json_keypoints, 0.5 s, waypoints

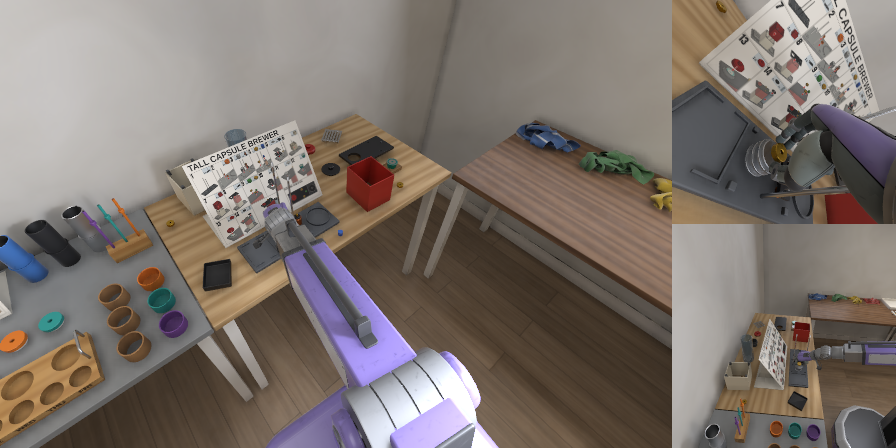R 713 -100 77, 14 -28 -95, 99 -1 15, 28, tips 14 26 122, 24 68 123, 6 69 123, -8 29 72, -17 31 63. Base. Camera 22 128 894, 55 -36 -75, -55 -84 0
{"arm": {"points": [696.1, -66.6, 190.8, 689.7, -99.5, 73.1, 736.8, -99.8, 80.3], "thumb": [14.0, 26.0, 122.0], "index": [23.6, 68.1, 122.7], "middle": [5.8, 69.2, 123.1], "ring": [-8.3, 29.5, 72.1], "little": [-17.5, 31.0, 62.6]}, "base": [0.0, 0.0, 0.000]}

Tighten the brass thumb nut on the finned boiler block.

{"arm": {"points": [696.1, -67.3, 190.5, 694.1, -99.9, 73.5, 732.4, -100.3, 79.3], "thumb": [14.7, 31.3, 122.1], "index": [23.6, 65.1, 122.7], "middle": [6.7, 64.4, 123.2], "ring": [-8.3, 31.6, 77.5], "little": [-17.5, 32.4, 70.8]}, "base": [-0.2, 0.2, 0.000]}
